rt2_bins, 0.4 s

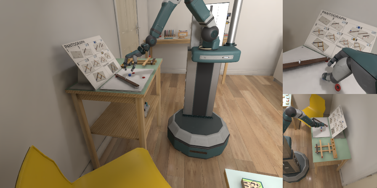R 334 -519 862, 41 -14 -90, 0 -99 15, 16, tips 15 25 124, 15 69 126, 6 43 74. Base. Camera 1270 -175 1174, -86 -25 -46, -24 97 -7

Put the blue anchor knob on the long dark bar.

0 128 128 129 136 170 164 211 128 128 128 128 128 128 128 128 128 128 128 128
